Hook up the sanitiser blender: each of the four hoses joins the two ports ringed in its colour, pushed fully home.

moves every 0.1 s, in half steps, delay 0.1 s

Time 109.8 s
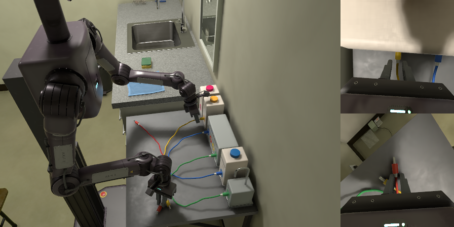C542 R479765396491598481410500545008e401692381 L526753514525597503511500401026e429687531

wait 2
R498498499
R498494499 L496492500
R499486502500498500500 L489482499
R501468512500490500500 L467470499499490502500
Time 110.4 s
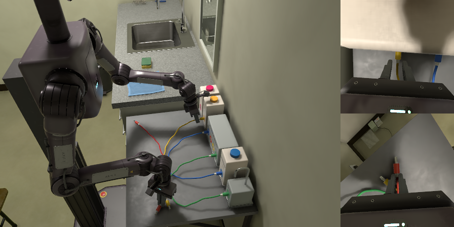C542 R479764396491598481410500545007e401692380 L526753514525597503511500401026e429687531

R507450526500478500500 L443460498501474503500
R515448550510462498500 L424462500501454503500
R524454572520450496500 L413470504498438504500
R528462588505442498500 L411480505498430504500
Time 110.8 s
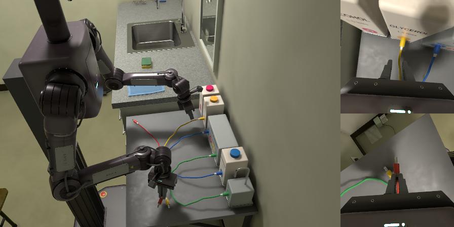C542 R481755402495598483404500529007e403691377 L515745514523597508530501405026e419691526

R530472588483440498500 L413486504497428505500
R531482582479438498500 L419490502497428505500
R532486580487434498500 L420492500498428504500
R529488581494432499500 L419492502496428503500e445500484
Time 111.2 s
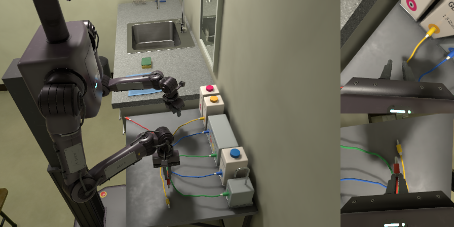C542 R488749421504597477401500484007e418691374 L496742514513598515575500434026e403694519

R528490583496432498500 L417494501495430502500e446498482
R532492580499432497500 L418496499496430500500e444494488
R533496577499432497500 L420496498497430501500e444492492
R538498577499432497500 L422498499496428500500
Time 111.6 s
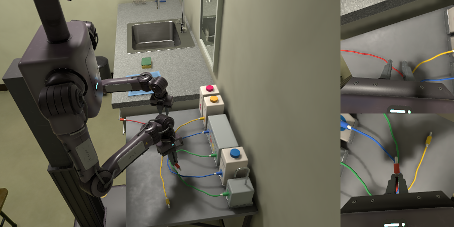C542 R495747438517596478423500436007e429692380 L479741515503599516598500482026e389694516

R543500575499432497500 L420500498496428500500
R548500575500432496500 L416504498494430499500
R551504577500432496500 L415508500494432499500
R557510578500434496500 L427516499496442498500
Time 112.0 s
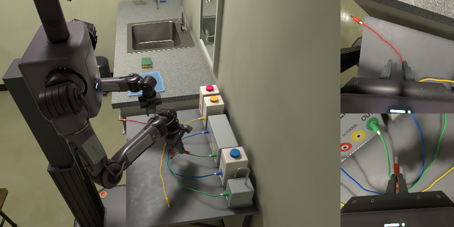C542 R505747455528595489465500406007e436692388 L461741514495599512593500536026e374689515

R566514578502438496500e555482552 L442524500499454497500
R563518562502456496500 L466522501500470500500
R552522544503476499500 L487516500500484500500
R534518521 L496508498500494500500
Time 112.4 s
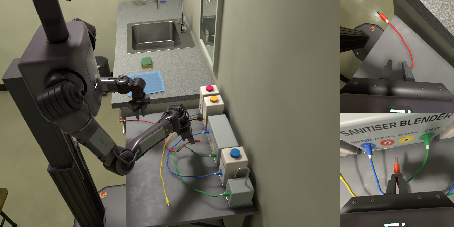C542 R518751471533595502509499400007e447688399 L449745515493599508575500567026e363684514

R517508506 L496502498
R507502499501500498500
R504500497
hold
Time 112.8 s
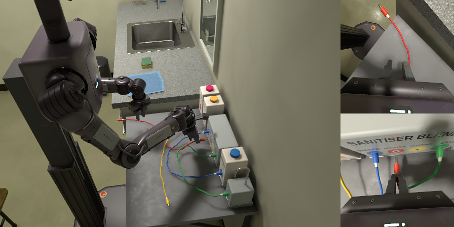C542 R524754475532595505513500401007e451686403 L448746515493599508573500569026e362683514

hold
R500498500
hold
hold
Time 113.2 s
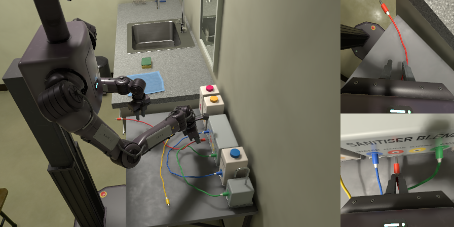C542 R524754475532594505513500401007e451686403 L448746515493599508573500569026e362683514

hold
hold
R497498496
hold
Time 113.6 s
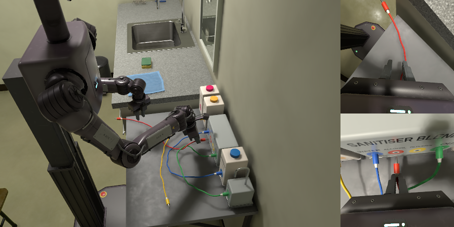C542 R524754475532594505513500401007e451686403 L448746515493599508573500568026e362683514

hold
hold
hold
hold
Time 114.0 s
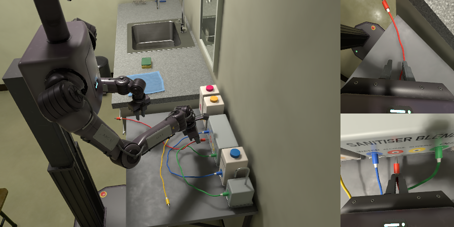C542 R524754475532594505513500401007e451686403 L448746515493599508573500568026e362683514

hold
hold
hold
hold
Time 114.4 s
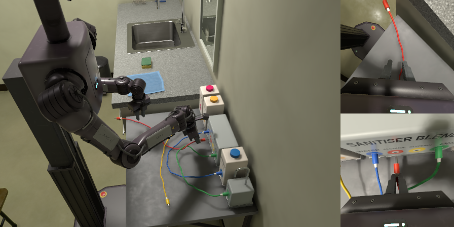C542 R524754474532594504513500401007e451686403 L448746515493599508573500568026e362683514

hold
R504498497500496500500
R508498497499492502500
R512496499
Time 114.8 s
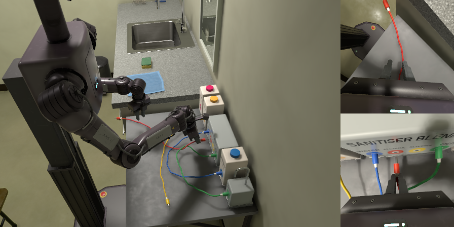C542 R524754474532594505514500401007e451686403 L448746515493599508573500568026e362683514

R513496502
R513498502
R513498500
R509498500
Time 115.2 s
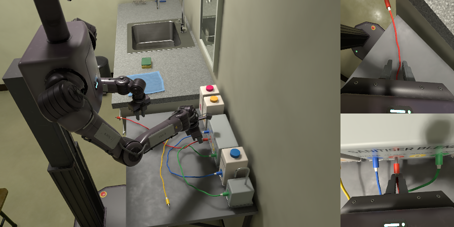C542 R527754475531595505516500401007e453685404 L448746515493599508573500568026e362683514

hold
hold
hold
R511496501502500496500
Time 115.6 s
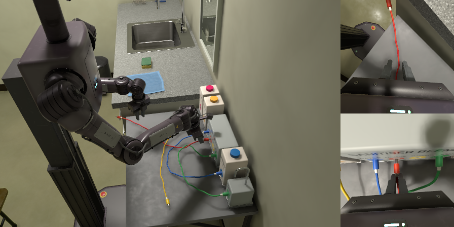C542 R528754475531595505516500401007e454684405 L448746515493599508573500568026e362683514

R518494500
R524494501500500496500
R528494503
R530492502503502495500
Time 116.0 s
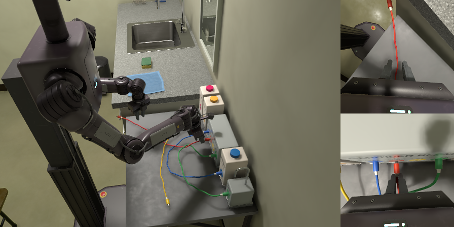C542 R530754475531595505517499401007e455684406 L448746515493599508573500568026e362684514

R538490503504502493500
R547490505503502490500
R551490505
R545488504
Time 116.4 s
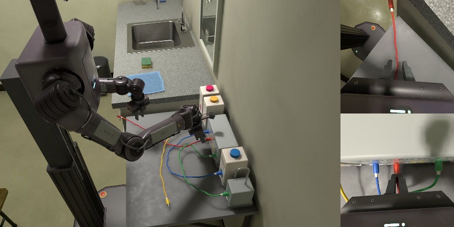C542 R531754475532595504517499401007e456682408 L447746515493599508573500568026e362684514

hold
R545488504505502489500
hold
hold
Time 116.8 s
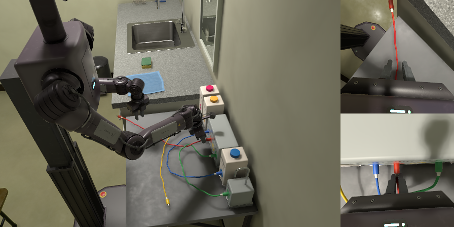C542 R531754475531595504517498402007e457682409 L447746515493599508573500568026e363684514

R528490503504502493500
R513494500504502496500
R503494499504502497500
R495496497
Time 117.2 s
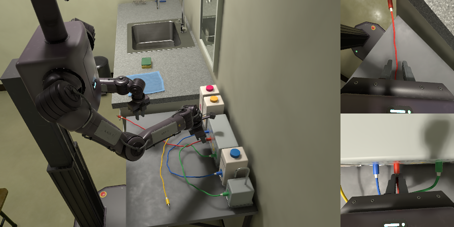C542 R531754475531595505517499401007e456683407 L448746515493599508573500568026e363684514

R495496497501502498500
R495496497500502500519
hold
R496496498
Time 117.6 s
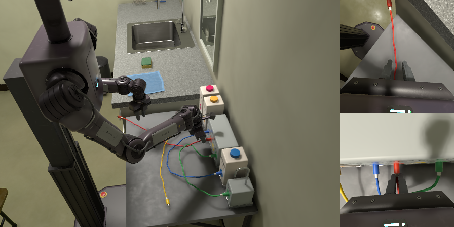C542 R531754475531595505516500401007e455684406 L449746515492599508573500568026e363683514

hold
R498498499
hold
hold
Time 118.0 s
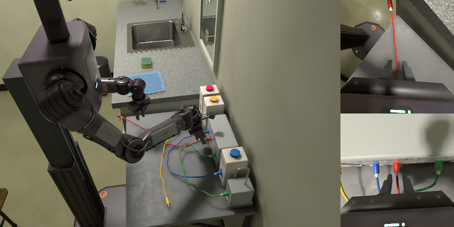C542 R531753475531595505516500401026e455684407 L448746515493599508573500568026e362683514

hold
hold
R497498496
hold
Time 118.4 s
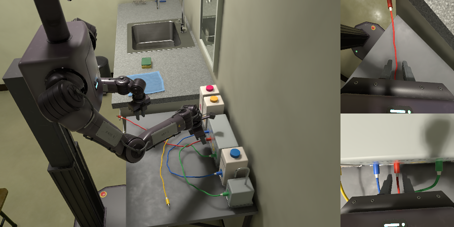C542 R531753475531595505516500401026e455683407 L448746515493599508573500568026e362683514

hold
L487500507502498501496
L471504517504496502500
L448512532504492504500
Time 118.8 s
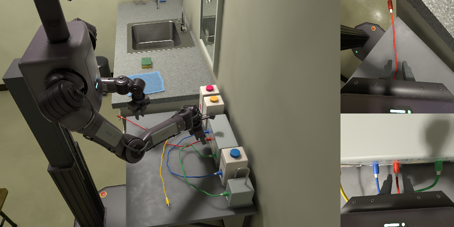C542 R531754475531595505516500401026e455684407 L447747516492599508572500569026e362683515

L431520544506490505500
L428534547506488505500
L434548543507488508500
L451552531506492505500
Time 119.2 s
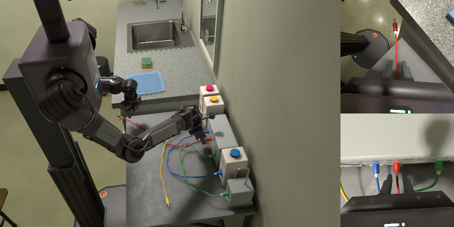C542 R531753475531595505516500401026e455684407 L434751524488599511567500574022e353677515

L470548521504494504500
L484538510
L492528503
L496516500
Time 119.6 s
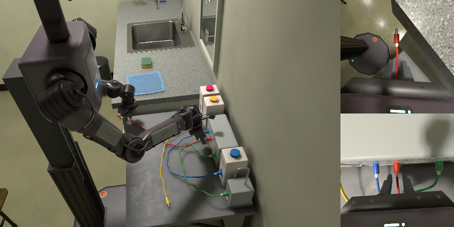C542 R531754475531595505516500401026e455683407 L427763530483598513563500577022e352675517

L496508498
hold
hold
hold
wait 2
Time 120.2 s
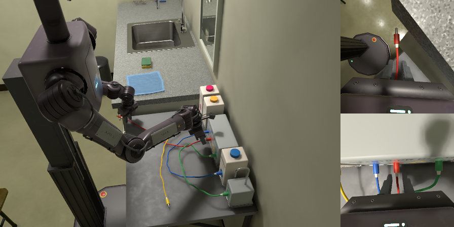C542 R531753475531595505516500401026e455683407 L426765530483598513563500577022e352676517

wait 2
R495492497 L499500497501502498478
R490482493500502500500 L499498497499502497500
R475468474500510500500 L499494497
R457458452500520500500 L500488496500502500500
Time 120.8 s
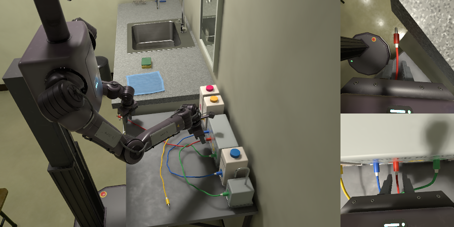C542 R529751474531595504514500401026e454684406 L427765530485598513564500577022e352675517

R441460426499536502500 L509476487502508501500
R430468407501554503500 L521468477502516501500
R426478396501564503500 L537474467502538501500
R427486395501570503500 L549486460502560501500
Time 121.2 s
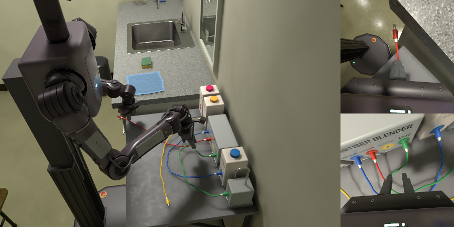C542 R518744460531595497489500401026e442690394 L429760527485598515569500572000e352675521

R428490397501572503500 L551494456504570502500
R427492399500570504500 L548500457504572502500
R425496398501570503500 L548508457504572502500
R426500396501572503500 L548514457502568501500
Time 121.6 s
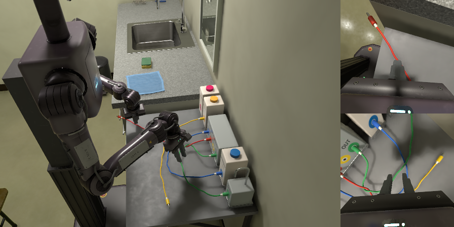C542 R501741435522596482436500423026e429692381 L441759517495597524597499524000e365677540

R426504396501568503500e430490452 L539518461502554501500
R431510401502562501500e427486457 L529520470502538501500
R447518422502546501500 L515518483501520498500
R468524448500532500500 L505512494498506499514
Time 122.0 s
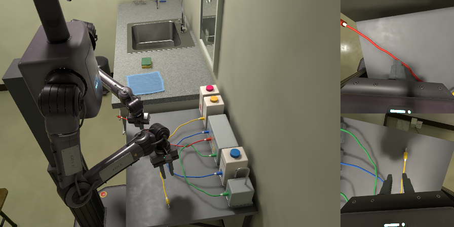C542 R487742416511596476409500458026e413690369 L449762510503596526599500489000e380680548

R485522472499518502500
R495514488499510502500
R499506497 L498500504
L500500509501498498500
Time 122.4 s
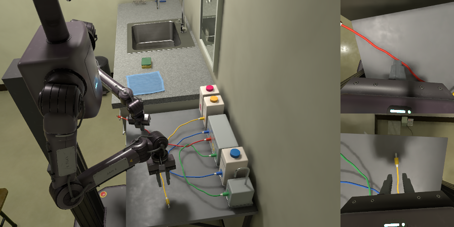C542 R483746409506597475403500475026e408688367 L450764510504597525599500486000e381681548

R498500499 L500500522501494498500e495496502
L500500536500490500500e485498495
L501500538500490500500
L500500536500492500500
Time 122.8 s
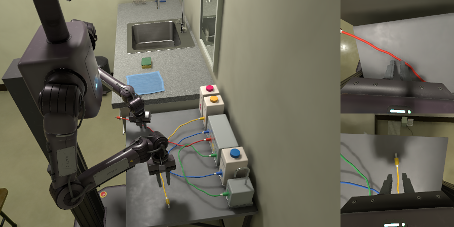C542 R483747409506597475403500474026e408688367 L450764515503597526600499491014e380680548

L498502526500494500500
L497500514
hold
hold
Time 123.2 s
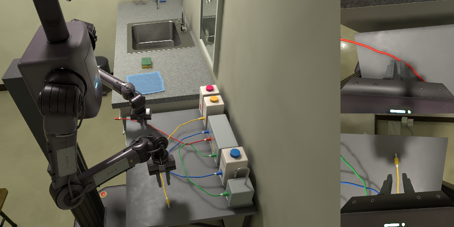C542 R483747408506597475403500474026e408688367 L451764520502597526600499494014e376680547

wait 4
R499500502
hold
R497498501
hold
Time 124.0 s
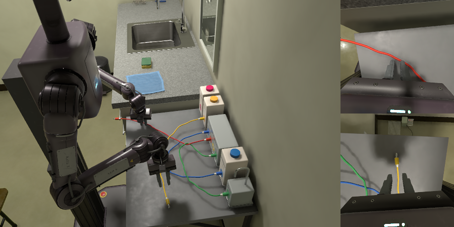C542 R483747409506597475403500474026e408688367 L451764520502597526600499494014e376680547

L497500501502498501510
L497496501
L496488500499498502500
L487474498496484500500
L478464500494466499500
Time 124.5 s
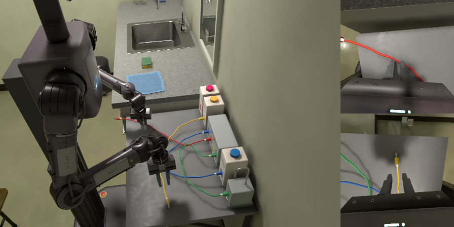C542 R483747409506597475403500474026e408688367 L450763520501597526600500495019e375680546

L469466505490452497500
L462472510487442498500
L460480514488438496500
L461486516491436496500
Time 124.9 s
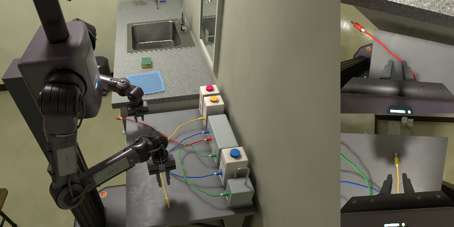C542 R483747409506597475403500474026e408688367 L444756521495598517596500529024e362680529

L461490516491440496500
L461494516492446494500
L471498513494460495500
L483498507497476496500
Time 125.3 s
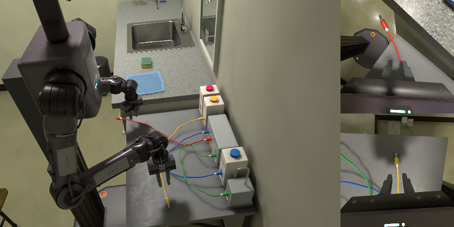C542 R483747409506597475403500474026e408688367 L436754525493600507573500569024e353677506

L489500504
hold
hold
hold
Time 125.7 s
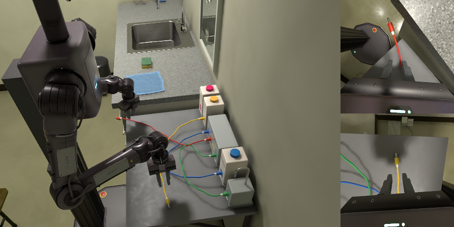C542 R483747409506597475403500474026e409688367 L433754526494600505565500576024e353676500

hold
hold
hold
L499500502
hold
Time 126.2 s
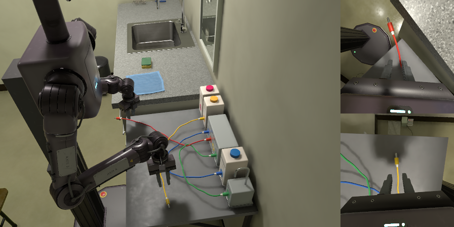C542 R483747409506597475403500474026e408688367 L433754526494600505565500576024e353676501

hold
hold
L498508504499498497500
L499520506497496496500
L500532509496496496500
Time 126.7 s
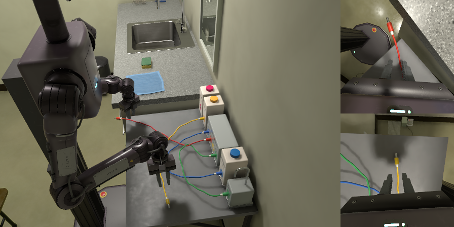C542 R483747409506597475403500474026e408688367 L433755526494600505565500576024e353676500

L501540507496496494500e512508488
L500536504e505506507
L498526504e503504513
L497516501e502502510
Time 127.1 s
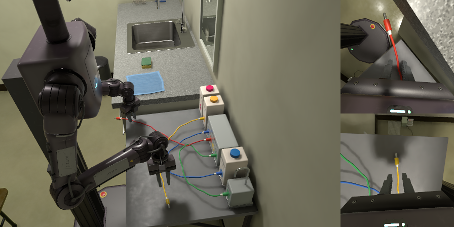C542 R483747409506597475403500474026e408688367 L434763528497600502563500578024e356678497

L498510499e500502504
L498504499e501502503
hold
L498500499500500500476
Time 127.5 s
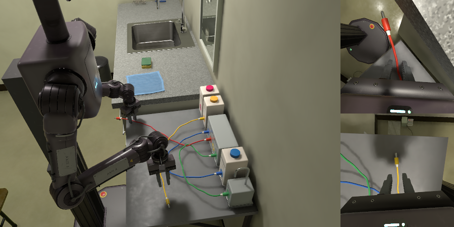C542 R483747409506597475403500474026e408688367 L434765528498600502563500578024e356678498

hold
hold
hold
hold
hold
